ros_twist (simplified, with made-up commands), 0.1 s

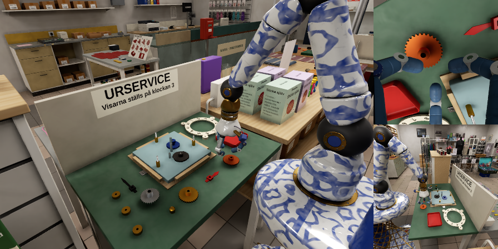R 382 25 55, 0 1 -100, 79 62 1, 38, tips 0 -27 132, 23 13 133, -23 13 133. Base. Camera 11 580 549, 63 -60 -49, -70 -72 -2

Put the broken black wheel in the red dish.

twist: {linear: {x: 0.157, y: 0.137, z: 0.085}, angular: {x: -0.01, y: 0.00, z: -0.22}}
gripper: {position: 0.038}
thumb: {thumb_x: 0.000, thumb_y: 0.000, thumb_z: 0.000}
index: {index_x: 0.000, index_y: 0.000, index_z: 0.000}
middle: {middle_x: 0.000, middle_y: 0.000, middle_z: 0.000}
cmd_vel: {linear: {x: 0.000, y: 0.000}, angular: {z: 0.00}}
